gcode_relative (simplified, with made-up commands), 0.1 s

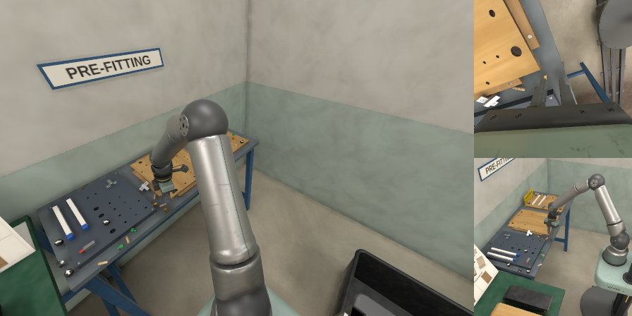R 539 -106 37, 5 14 -99, -96 28 -1, 21. Base. Camera -14 84 673, 49 -60 -63, -78 -63 0

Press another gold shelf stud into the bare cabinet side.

G91 G1 X-3.9 Y7.6 Z-3.2 A-0.9 B-0.1 C0.4 S21.5
